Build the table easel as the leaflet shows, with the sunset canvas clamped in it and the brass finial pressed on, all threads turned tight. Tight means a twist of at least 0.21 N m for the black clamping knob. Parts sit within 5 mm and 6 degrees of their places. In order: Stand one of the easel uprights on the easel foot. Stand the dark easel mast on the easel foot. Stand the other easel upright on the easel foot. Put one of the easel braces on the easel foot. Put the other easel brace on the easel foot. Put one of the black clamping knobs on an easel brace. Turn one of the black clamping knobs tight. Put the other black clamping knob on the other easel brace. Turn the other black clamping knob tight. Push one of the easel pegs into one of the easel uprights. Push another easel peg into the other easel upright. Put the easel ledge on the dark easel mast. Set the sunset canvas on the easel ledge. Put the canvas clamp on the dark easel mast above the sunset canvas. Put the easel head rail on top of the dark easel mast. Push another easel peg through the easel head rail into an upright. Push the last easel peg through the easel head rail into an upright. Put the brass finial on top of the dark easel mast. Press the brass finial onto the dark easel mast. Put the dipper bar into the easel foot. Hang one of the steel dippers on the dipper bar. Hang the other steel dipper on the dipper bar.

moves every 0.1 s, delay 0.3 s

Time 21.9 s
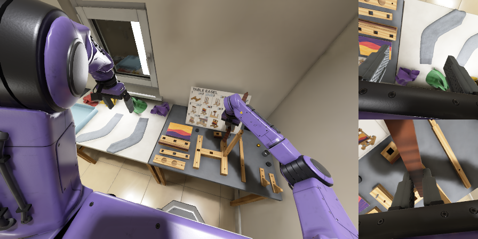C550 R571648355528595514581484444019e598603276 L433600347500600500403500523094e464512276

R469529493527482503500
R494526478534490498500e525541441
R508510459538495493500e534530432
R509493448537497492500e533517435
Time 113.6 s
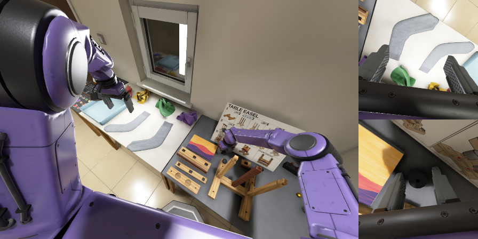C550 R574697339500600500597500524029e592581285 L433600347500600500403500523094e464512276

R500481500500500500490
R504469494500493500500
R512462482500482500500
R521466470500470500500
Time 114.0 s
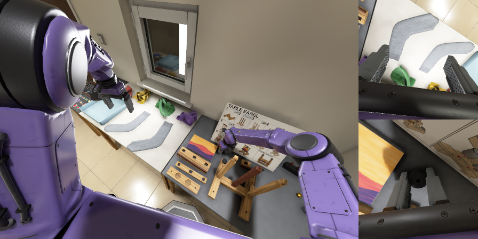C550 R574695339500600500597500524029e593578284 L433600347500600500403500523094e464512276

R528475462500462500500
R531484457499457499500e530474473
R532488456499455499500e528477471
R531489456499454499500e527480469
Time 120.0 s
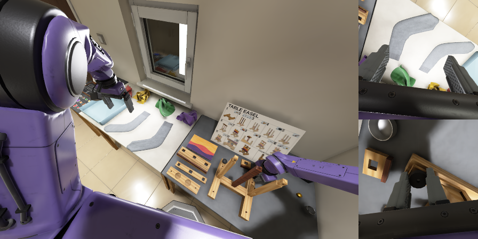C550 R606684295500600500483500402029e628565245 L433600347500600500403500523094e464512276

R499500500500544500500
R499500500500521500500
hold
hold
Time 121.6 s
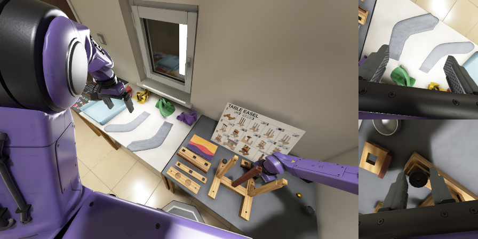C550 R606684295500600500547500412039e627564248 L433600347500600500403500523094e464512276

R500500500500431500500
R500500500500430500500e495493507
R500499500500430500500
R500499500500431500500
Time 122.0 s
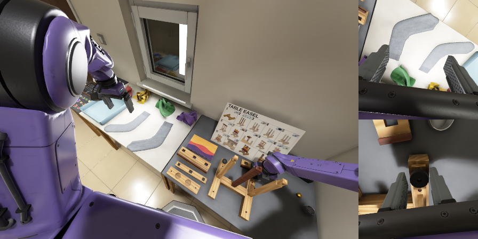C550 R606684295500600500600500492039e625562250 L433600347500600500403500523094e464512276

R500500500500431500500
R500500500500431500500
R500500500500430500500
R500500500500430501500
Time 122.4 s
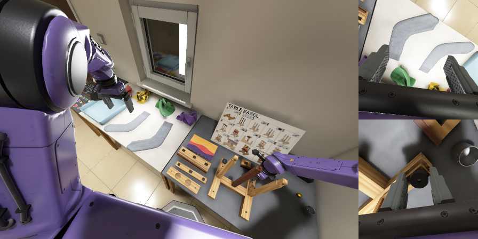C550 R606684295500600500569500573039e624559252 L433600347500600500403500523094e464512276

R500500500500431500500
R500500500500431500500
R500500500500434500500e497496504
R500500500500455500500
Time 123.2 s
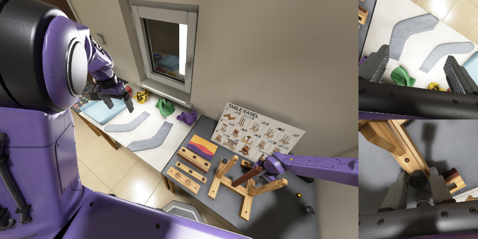C550 R606684295500600500432500573039e622558254 L433600347500600500403500523094e464512276

R500500500500525500461
R501500500500550500500
R501501500500566500500
R501501500500569500500e501502499
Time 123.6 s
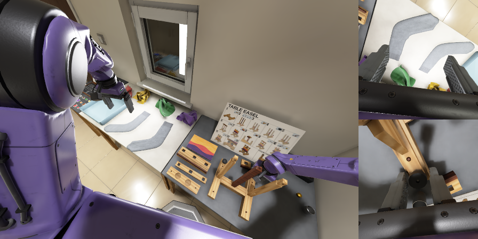C550 R606684295500600500432500573034e622558254 L433600347500600500403500523094e464512276

R501501500500569500500
R501501499500570500500
R501501499500570500500
R501501499500570500500
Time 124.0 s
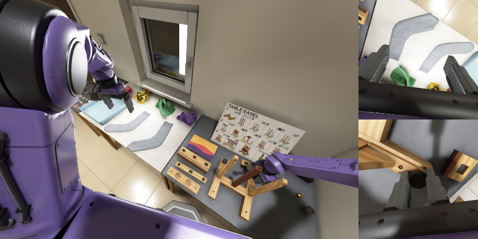C550 R606684296500600500507500600029e623559253 L433600347500600500403500523094e464512276

R501501499500569500500e503503496
R500501499500569500500
R500501498500570500500
R500501498500570501500
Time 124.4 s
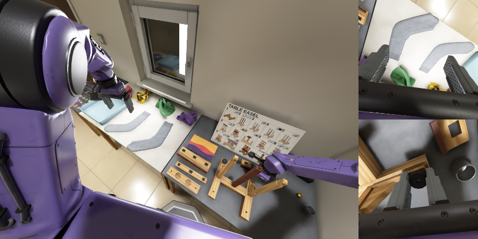C550 R606684296500600500582500557029e624560251 L433600347500600500403500523094e464512276

R500501498500570501500e503504495
R499501498499569501500
R499501498499569501500
R499501498500569501500
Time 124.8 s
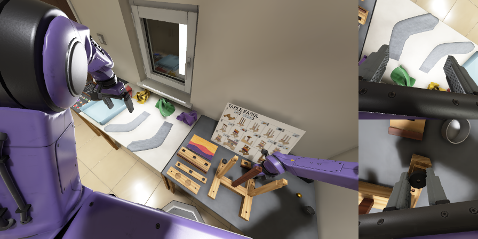C550 R606684296500600501596500472029e626562249 L433600347500600500403500523094e464512276

R499501498500570500500
R499501499500570501500
R498501499500570501500
R498501499500569501500
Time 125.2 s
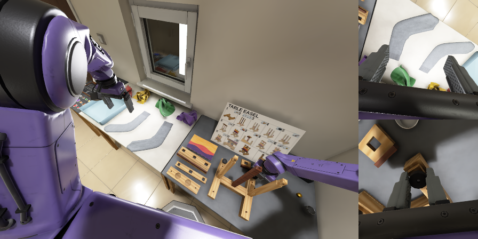C550 R606684296500600500538500408029e627563247 L433600347500600500403500523094e464512276

R498501499500569501500
R499501500500565500500
R499501500500545500500
hold
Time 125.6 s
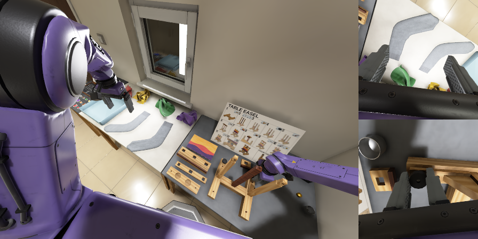C550 R606684295500600500443500418029e629567244 L433600347500600500403500523094e464512276

R499501500500506501500
hold
hold
R498501501500474500510
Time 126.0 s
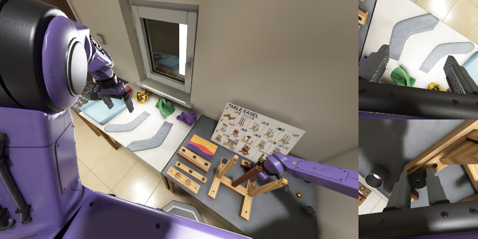C550 R606684295500600500415500447029e629568243 L433600347500600500403500523094e464512276

R498501501500449500500e496493509
R498501501500433501500
R499500501500431501500
R499499500500431500500
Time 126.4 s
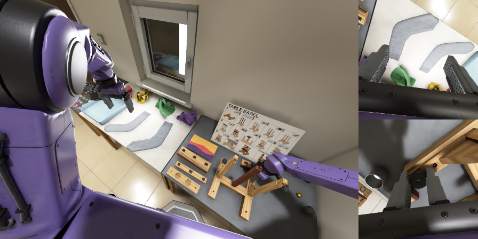C550 R606684295500600500425500434039e629567244 L433600347500600500403500523094e464512276

R500499500501430500500
R500499499501430500500e495491508
R500500500500430500500
R500500500500431500500
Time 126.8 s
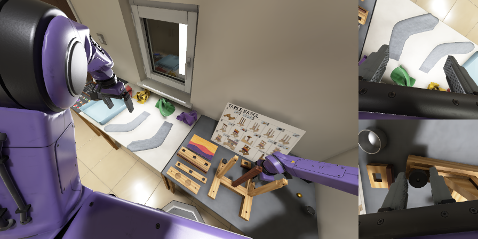C550 R606684296500600500504500400039e627565247 L433600347500600500403500523094e464512276

R500500500500431500500
R500500499500431500500
R500500500501430500500
R500500500500430500500
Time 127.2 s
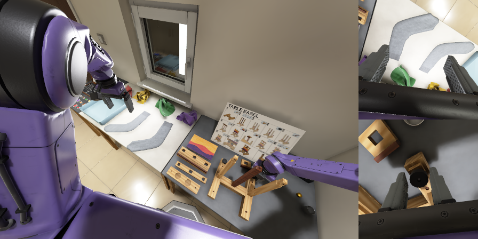C550 R606684295500600500580500441039e626562249 L433600347500600500403500523094e464512276

R500500500500430500500
R500499501500431500500
R500500500500431500500e496495506
R500500499500431500500
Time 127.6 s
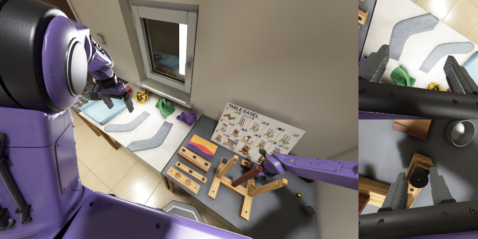C550 R606684295500600500597500526039e624560252 L433600347500600500403500523094e464512276

R500500499500430500500
R500500500500431500500
R500500500500431500500
R500500500500431500500
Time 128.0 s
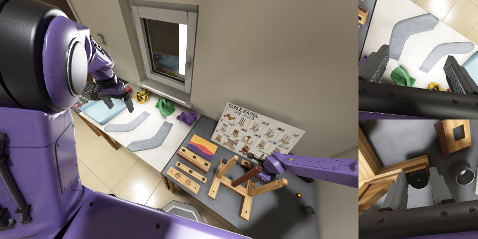C550 R606685295500600500541500591039e623559253 L433600347500600500403500523094e464512276

R500500500500434500500
R500500500500455500500
R500500500500479500500
hold
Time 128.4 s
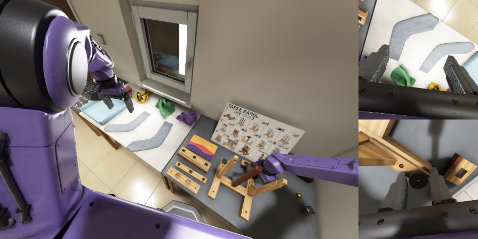C550 R606685295500600500455500589039e622558254 L433600347500600500403500523094e464512276

hold
hold
R500500500500525500461e499499501
R501500500500549500500
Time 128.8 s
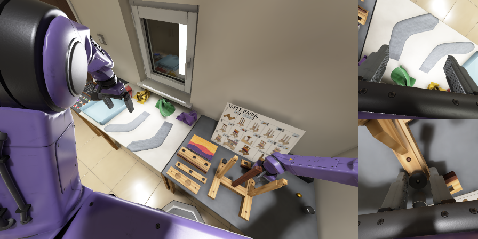C550 R606685295500600500431500572039e622558254 L433600347500600500403500523094e464512276

R501500500500566500500
R501499500500569500500
R501499500500570500500e502502497
R501499500500570500500
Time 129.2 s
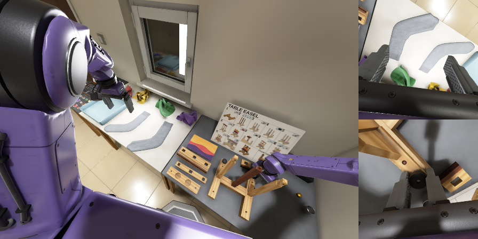C550 R606685295500600500473500596029e623558254 L433600347500600500403500523094e464512276

R500499500500570500500
R500499499500569500500
R500500499500569500500e503502496
R500500499500569500500
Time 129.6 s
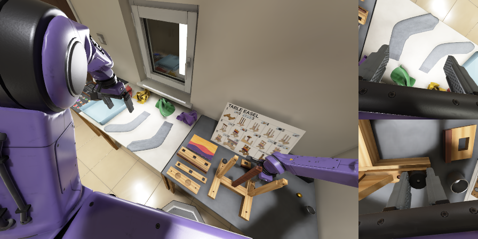C550 R606684295500600500559500581029e623559253 L433600347500600500403500523094e464512276

R500500499500570500500
R499500499500570500500
R499500499500570500500e503503495
R499500499500570501500
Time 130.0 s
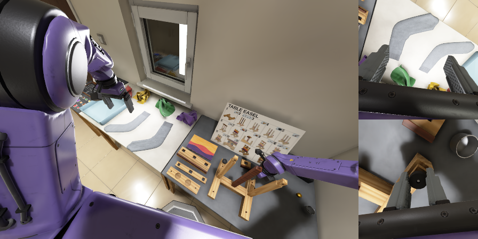C550 R606685295500600500600500505029e625561251 L433600347500600500403500523094e464512276

R499500499500569500500
R499500499500569500500
R498500499500569500500
R498500500500570501500
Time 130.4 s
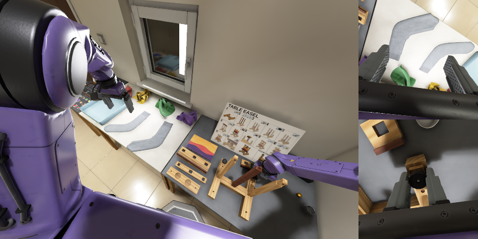C550 R606685295500600500566500425029e626562249 L433600347500600500403500523094e464512276

R498500500500570501500e504506493
R498500500500569501500
R498500500500569500500
R498500500500565500500
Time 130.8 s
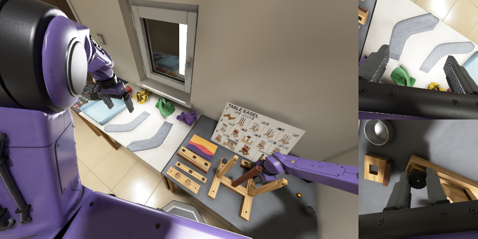C550 R606685295500600500472500404029e628565246 L433600347500600500403500523094e463512276

R498500500500545500500
hold
hold
hold
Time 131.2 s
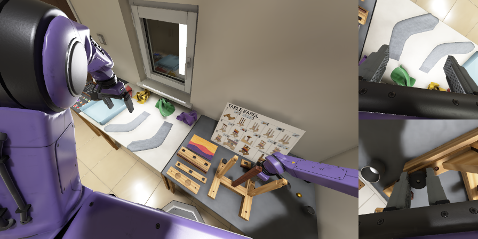C550 R606685295500600500418500443029e629568244 L433600347500600500403500523094e463512276

R498500501500475500510
R498500501500450501500
R499499501500434500500
R500499500501431500500
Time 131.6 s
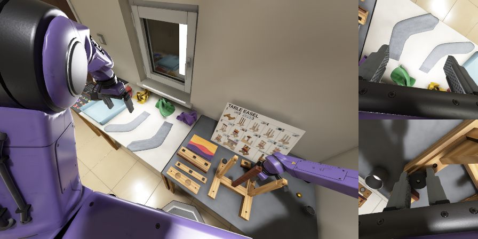C550 R606685295500600500420500441039e629568244 L433600347500600500403500523094e464512276

R500500500501431500500e495491509
R500500500500430500500
R500500500500430500500
R500500500500431500500
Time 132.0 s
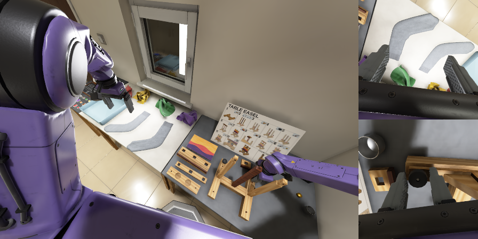C550 R606685295500600500493500400039e628565246 L433600347500600500403500523094e464512276

R500500500500431500500
R500499500500431500500
R500500499500430500500
R499500500501430500500
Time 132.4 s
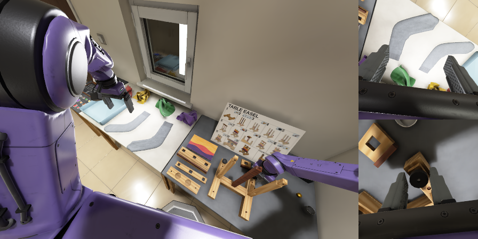C550 R606685295500600500573500432039e626563249 L433600347500600500403500523094e464512276

R500500500500431500500
R500499500500431500500e495494507
R500499500500431500500
R500500500500430500500
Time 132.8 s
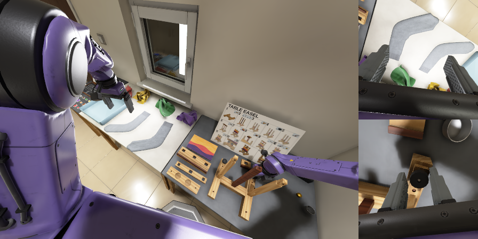C550 R606685295500600500599500515039e625561251 L433600347500600500403500523094e464512276

R500500500500430500500
R500500500500431500500
R500500500500431500500
R500500500500431500500
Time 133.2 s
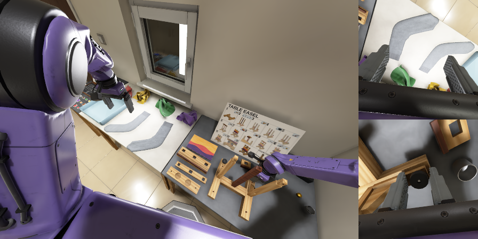C550 R606685295500600500550500587039e623559253 L433600347500600500403500523094e464512276

R500500500500430500500
R500500500500434500500
R500500499500455500500
hold
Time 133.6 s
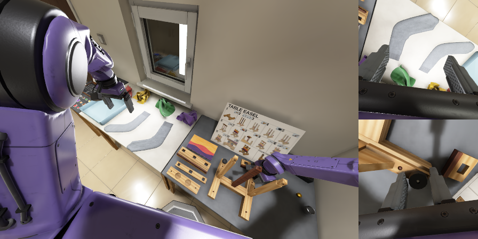C550 R606685296500600500464500593039e622559254 L433600347500600500403500523094e464512276

hold
hold
R500500501500525500461e499498501
R500500501500549500500
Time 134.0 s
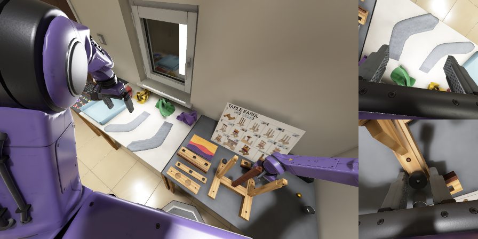C550 R606685295500600500431500572039e622558254 L433600347500600500403500523094e464512276

R500500500500566500500
R500500500500569500500
R500500500500570500500e501502499
R500500500500570500500
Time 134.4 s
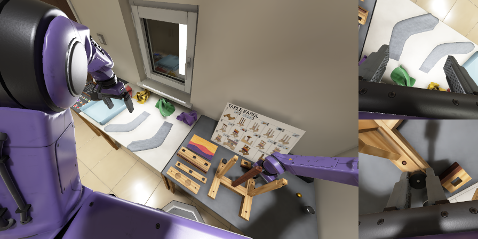C550 R606685295500600500473500596028e622558254 L433600347500600500403500523094e464512276

R500500500500570501500
R500500499500569501500
R500500499500569500500e503503496
R500500499499569500500
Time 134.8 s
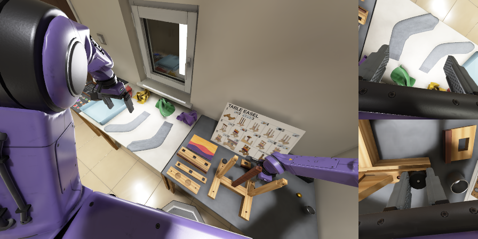C550 R606685296500600500559500581028e623559253 L433600347500600500403500523094e464512276

R500500499499570500500
R499500499500570501500e503503496
R499500499500570500500
R499500499500569500500
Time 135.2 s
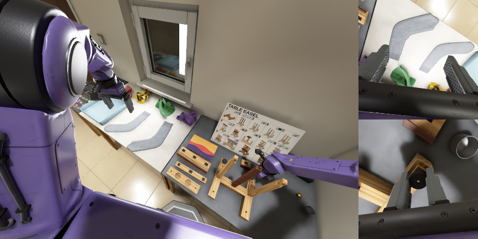C550 R606685296500600500600500505028e624561251 L433600347500600500403500523094e464512276

R499500499500570501500
R498500499500570501500
R498500499500570501500
R498500499500566501500
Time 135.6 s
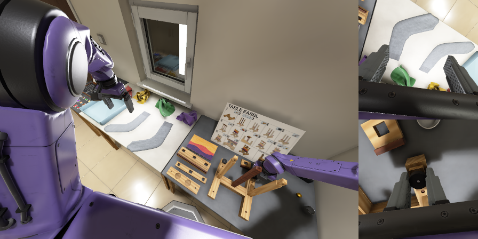C550 R606685296500600500566500425028e625562250 L433600347500600500403500523094e463512276

R498500499500553501500
R498500500500537500500
R498500500500527500500
R498500500500523500500e500501500
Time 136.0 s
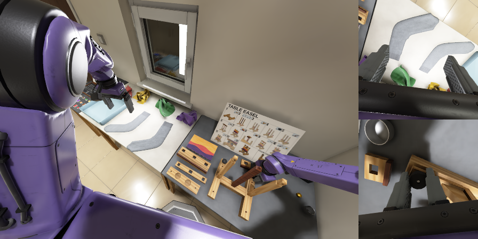C550 R606685295500600500490500401028e627565247 L433600347500600500403500523094e463512276

R498500500500523501500
R498500500500525501500
R498500500500539500500
R498500500500551500500
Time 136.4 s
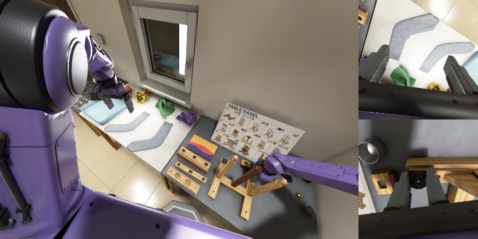C550 R606685295500600500458500409028e628566246 L433600347500600500403500523094e463512276

R498500500500541500500
hold
R498500501500505500500
hold
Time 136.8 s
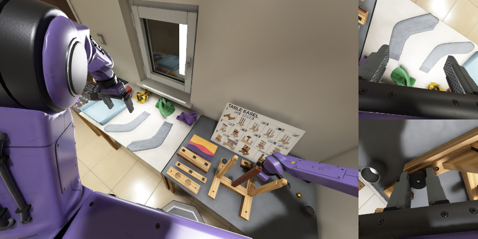C550 R606685295500600500418500443028e629567244 L433600347500600500403500523094e463512276

hold
R498500501501475501511
R498500501501450501500
R498500501500433500500e495491510
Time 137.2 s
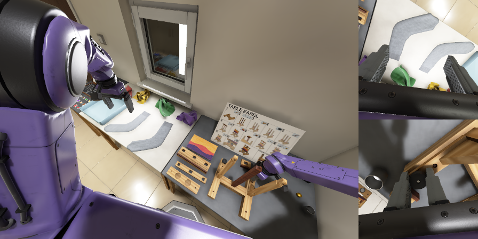C550 R606685295500600499415500447028e629568244 L433600347500600500403500523094e463512276

R499500500500430500500
R500500500500430500500
R500500500501431500500
R500499500501431500500
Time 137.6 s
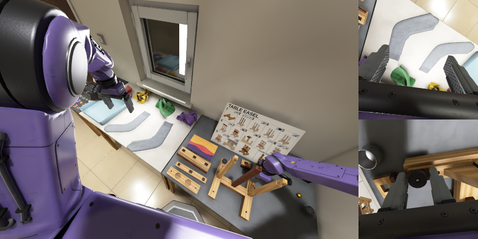C550 R606685295500600500471500404039e628565247 L433600347500600500403500523094e464512276

R500500500500430500500e495492508
R500500500500430500500
R500500500500431500500
R500500500500431500500
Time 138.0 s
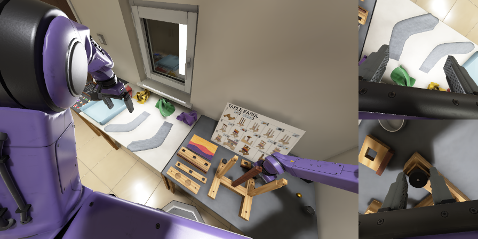C550 R606685295500600500557500418039e626563249 L433600347500600500403500523094e464512276

R500499500500431500500
R500500500501430500500e495494507
R500500500501430500500
R500500500500431500500
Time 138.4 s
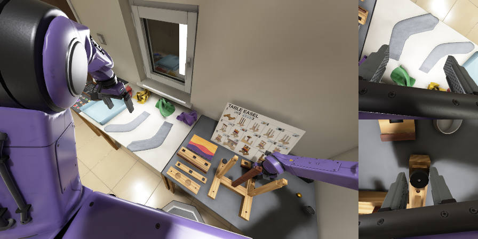C550 R606685295500600500600500492039e624561252 L433600347500600500403500523094e464512276

R500499500500431500500
R500499500500431500500
R500500500500430500500
R500500500500430500500
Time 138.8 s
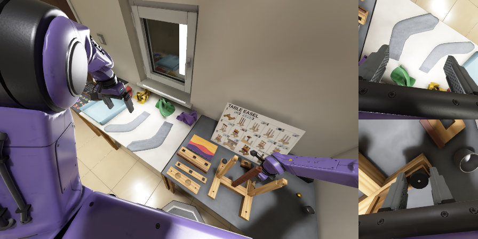C550 R606685295500600500569500573039e623559254 L433600347500600500403500523094e464512276

R500500500500430500500
R499500500500431500500
R499500499500435500500
R500500499500456500500
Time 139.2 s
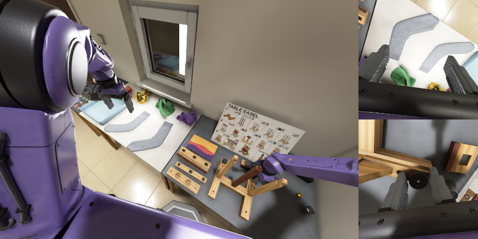C550 R606685296500600500475500597039e622559254 L433600347500600500403500523094e464512276

R500500500500479500500
hold
hold
hold
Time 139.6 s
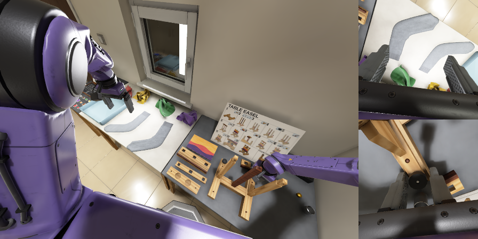C550 R606685295500600500431500573039e622559255 L433600347500600500403500523094e464512276

R501500499500525500461e499499501
R501500499500549500500
R501500500500566500500
R501500500500569500500
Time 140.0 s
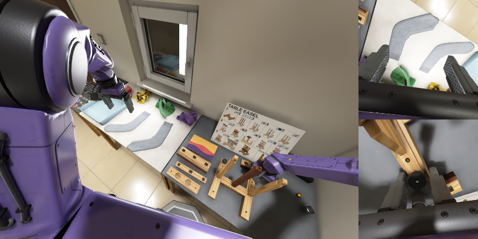C550 R606685295500600500437500578034e622558255 L433600347500600500403500523094e464512276

R501500500500569500500e502500497
R501500499500569500500
R501500499500569500500
R501500499499569500500
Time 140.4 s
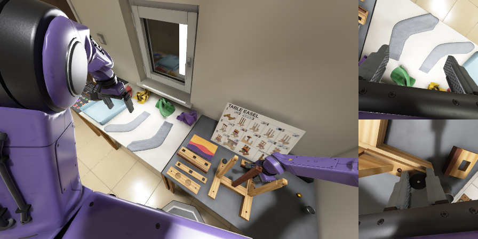C550 R606685296500600500517500598028e623559254 L433600347500600500403500523094e464512276

R500500499499569500500e502502497
R500500499500569500500
R500500498500569500500
R500500498500569500500
